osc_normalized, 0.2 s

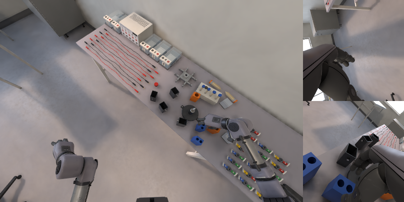R 337 -360 125, 0 0 -100, 46 89 0, 53, tips 15 13 125, 24 81 125, 5 81 125, -11 41 66, -27 38 59. L 189 449 262, -34 69 -63, -94 -21 27, 96, tips 15 12 123, 26 -105 124, 5 -106 125, -16 -106 122, -40 -102 103. Base. Camera 216 -2 916, 36 -1 -93, -3 -100 0

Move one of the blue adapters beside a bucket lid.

[0.002, -0.001, -0.119, 0.000, 0.000, 0.000, -0.10, 0.000, 0.000, 0.000, 0.000, 0.000, 0.000, 0.000, 0.000, 0.000, 0.000, 0.000, 0.000, 0.000, 0.000, 0.000, 0.000, 0.000, 0.000, 0.000, 0.000, 0.000, -1.00, 0.000, 0.000, 0.000, 0.000, 0.000, 0.000, 0.000, 0.000, 0.000, 0.000, 0.000, 0.000, 0.000, 0.000, 0.000, 0.000, 0.000, 0.000]
